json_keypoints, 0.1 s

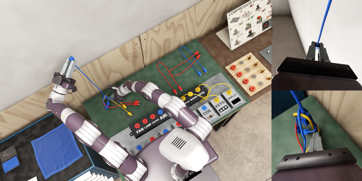R 606 109 22, 29 61 -73, 90 -43 1, 0. L 594 187 630, 45 -78 42, 87 50 -1, 15. Base. Camera -95 110 1554, 39 -11 -91, -50 -86 -12
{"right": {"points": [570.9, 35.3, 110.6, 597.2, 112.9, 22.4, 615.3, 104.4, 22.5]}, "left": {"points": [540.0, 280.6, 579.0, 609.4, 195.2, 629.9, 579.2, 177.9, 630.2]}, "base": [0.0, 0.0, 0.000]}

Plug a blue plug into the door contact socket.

{"right": {"points": [570.3, 35.9, 108.8, 596.1, 112.8, 19.8, 614.2, 104.3, 19.9]}, "left": {"points": [541.0, 281.3, 579.3, 604.0, 192.4, 630.7, 586.3, 182.3, 630.9]}, "base": [0.0, 0.1, 0.000]}
